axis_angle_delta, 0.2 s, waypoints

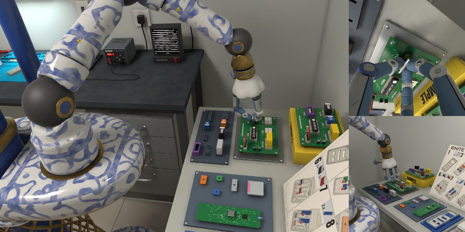R 535 256 34, 21 -2 -98, 97 -11 21, 4, tips 0 -14 146, 5 5 146, -8 5 145. Base. Camera 446 -527 629, -16 79 -59, 99 12 -11

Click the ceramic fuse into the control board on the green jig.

position: 0.0 0.0 0.1; gripper: 0.0; thumb: 0.0 0.4 -0.2; index: -0.5 -0.4 -0.3; middle: 0.3 -0.2 -0.3
base: 0.0 0.0 0.0
